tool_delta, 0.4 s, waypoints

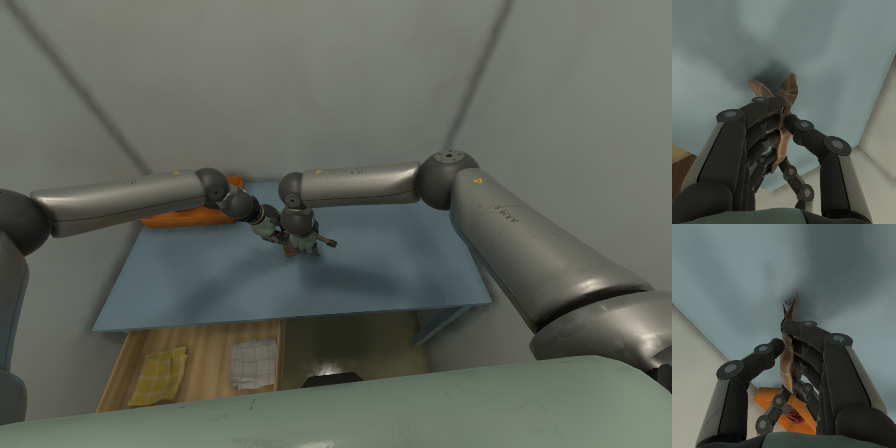R -88 654 429, 0 93 37, -36 35 -87, 1, tips 0 -9 143, 23 8 145, 0 10 146, -23 9 146. L -178 652 459, 26 92 30, 28 -37 89, 1, tips 0 9 144, 23 -7 146, 0 -10 146, -23 -7 146. Base. Head -6 53. Camera 1589, 0 80 60, 100 0 0

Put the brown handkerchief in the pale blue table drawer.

R497509491501500499499t500502499i500501500m500497499r500501500 L501492490499500499501t500498500i500500500m500503499r500500500 B441543604 E502501
